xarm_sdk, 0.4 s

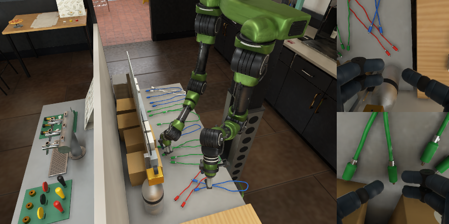R 404 -10 40, 10 4 -99, -37 93 0, 23, tips 0 -21 130, 12 19 131, -12 19 131. L 309 424 350, 0 -18 -98, 20 96 -18, 23, tips 0 20 129, 12 -19 131, -12 -19 130. Base. Camera 590 912 1229, -17 -73 -66, -97 25 -2
right.set_servo_cartesian([403.9, -10.0, 40.0, 180.0, 6.2, -158.2])
right.set_gripper_position(153)
right.move_thumb(0.0, -20.6, 129.7)
right.move_index(11.5, 19.3, 130.6)
right.move_middle(-11.5, 19.2, 130.7)
left.set_servo_cartesian([309.3, 423.9, 350.3, -169.9, 1.8, 168.6])
left.set_gripper_position(153)
left.move_thumb(0.0, 20.5, 129.5)
left.move_index(11.5, -19.2, 130.6)
left.move_middle(-11.5, -19.5, 130.4)
base.move(0.0, 0.0, 0.0)

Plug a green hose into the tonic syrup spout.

right.set_servo_cartesian([403.1, -10.5, 21.3, 180.1, 6.4, -158.2])
right.set_gripper_position(156)
right.move_thumb(0.0, -20.5, 129.7)
right.move_index(11.5, 19.4, 130.6)
left.set_servo_cartesian([309.1, 423.9, 350.3, -169.9, 1.9, 168.6])
left.set_gripper_position(155)
left.move_thumb(0.0, 20.6, 129.6)
left.move_index(11.5, -19.5, 130.1)
left.move_middle(-11.5, -19.6, 130.3)
